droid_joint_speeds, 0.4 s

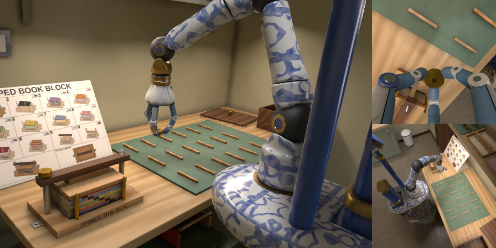R joints 19 20 44 113 -18 53 -147, 443 118 173, 1 -1 -100, -100 -1 -1, 26, tips 0 -21 146, 19 11 146, -18 10 146. Torso joints 523. Base. Camera -265 772 508, 64 -71 -31, -72 -69 8

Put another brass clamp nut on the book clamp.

[-0.40, 0.23, 0.17, -0.31, -0.18, 0.20, -0.13, 0.92, 0.000, 0.000, 0.000, 0.000, 0.000, 0.000, 0.000, 0.000, 0.000, 0.000, 0.000, 0.000, 0.000]
